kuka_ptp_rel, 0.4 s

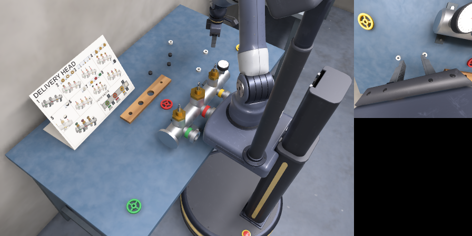R joints 40 40 91 0 49 112, 399 -285 965, -1 0 -100, -47 88 1, 44. Torso joints 578. Base. Camera -166 812 2026, 33 -48 -81, -81 -59 2

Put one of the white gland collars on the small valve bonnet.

PTP_REL {A1 0.04, A2 13.39, A3 -15.22, A4 0.25, A5 2.15, A6 -12.25}
